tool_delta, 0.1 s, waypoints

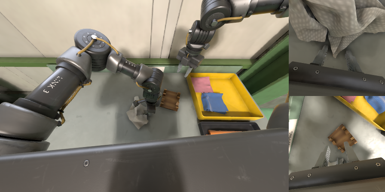R 217 391 403, 0 100 0, 68 1 -73, 40. L 37 588 259, 1 100 0, -1 0 100, 50. Base. Head -5 58. Camera 602, 0 85 53, 100 0 0

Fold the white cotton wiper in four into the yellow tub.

R499500500 L499501499500500500490 B500500501 E500500
